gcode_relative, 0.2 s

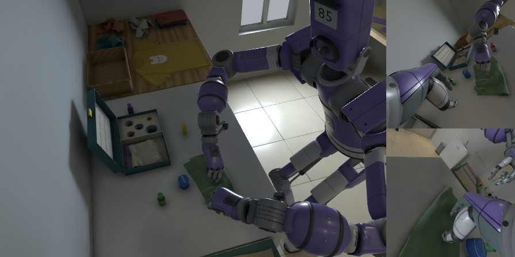R 509 0 19, 26 5 -96, -9 100 2, 29, tips 15 17 124, 15 77 125, 6 43 74, -10 40 66. L 549 214 159, 15 -22 -96, -55 79 -26, 13, tips 15 -27 124, 15 -67 126, 6 -44 74, -10 -40 66. Base. Camera 711 624 971, -15 -68 -72, -96 27 -5

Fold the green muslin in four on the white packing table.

T1 G91 G1 X0.1 Y0.0 Z-4.6 A0.0 B0.0 C0.0 S28.3
T2 G91 G1 X0.0 Y0.0 Z0.0 A0.1 B0.1 C-0.1 S13.6
